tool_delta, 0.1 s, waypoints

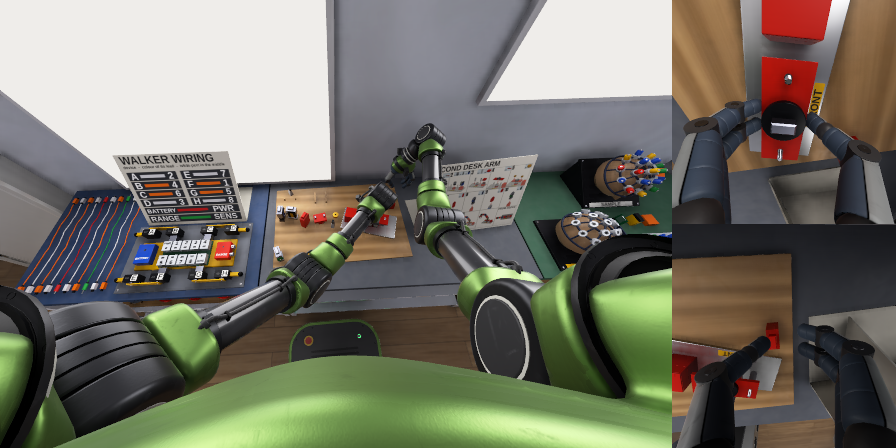R 260 741 607, 7 100 1, 99 -7 13, 29, tips 0 -24 145, 12 23 146, -12 23 146. L 156 794 479, -1 100 -2, 23 2 97, 46, tips 0 32 146, 12 -31 147, -12 -31 147. Base. Camera 1583, 0 87 49, 100 0 0

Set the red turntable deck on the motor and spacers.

R500499499499499500501t500500500i500500500m500500500 L505499485501500501509t500505500i500495500m500495500 B500500500
